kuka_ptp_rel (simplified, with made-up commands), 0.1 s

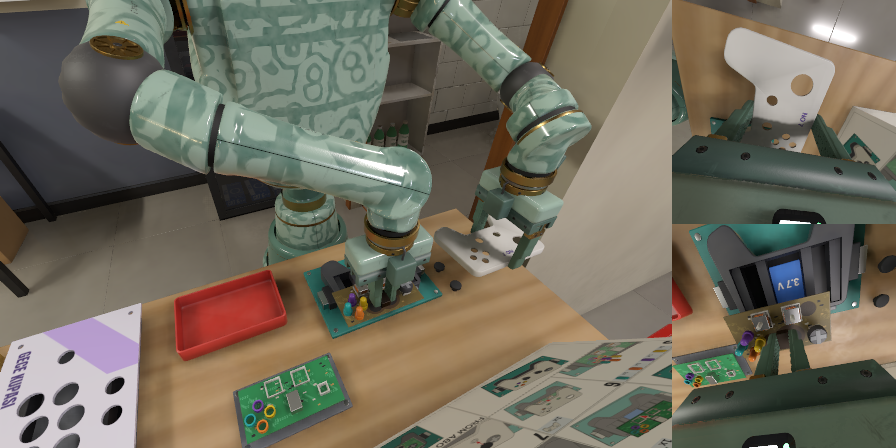R joints 87 10 -108 80 -119 82 -131, 468 -17 890, 0 1 -100, 0 100 1, 15. L joints 53 35 -55 99 102 -125 4, 466 201 915, 0 0 -100, 100 0 0, 79. Torso joints 375. Base. Camera 730 -198 1302, -71 28 -65, 38 92 -2

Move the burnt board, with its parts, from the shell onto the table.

R: PTP_REL {A1 -0.52, A2 -0.54, A3 0.02, A4 -4.79, A5 1.46, A6 -0.45, A7 -4.24}
R: GRIP(9.0)
L: GRIP(68.8)
